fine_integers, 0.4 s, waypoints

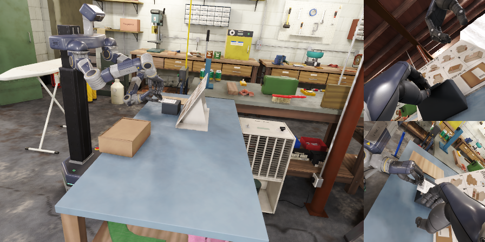R 573 -222 163, 0 0 -100, 18 98 0, 34, tips 15 22 124, 21 71 125, 4 71 125, -12 72 122, -28 74 110. L 579 -80 80, 95 1 -31, -31 0 -95, 0, tips 15 -40 124, 21 -51 125, 4 -51 125, -12 -50 122, -28 -49 109. Base. Camera 980 -1583 575, -14 91 -38, 98 18 7
57349,-22204,16291,2791,31279,61,3382,1463,2244,12419,2102,7137,12548,416,7116,12521,-1238,7212,12179,-2765,7402,10950,57930,-8018,7973,-14386,14376,-10336,0,1506,-3963,12421,2078,-5063,12522,441,-5129,12506,-1235,-4972,12222,-2775,-4917,10931,0,0,0

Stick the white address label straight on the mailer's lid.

57356,-22165,16299,2792,31279,62,3375,1475,2212,12425,2074,7113,12516,419,7074,12523,-1241,7206,12183,-2765,7378,10946,57749,-8026,8772,-14464,14445,-10306,0,1693,-5680,11777,2053,-4161,12171,460,-4744,12315,-1180,-4681,12055,-2766,-4933,10941,-4,60,-1
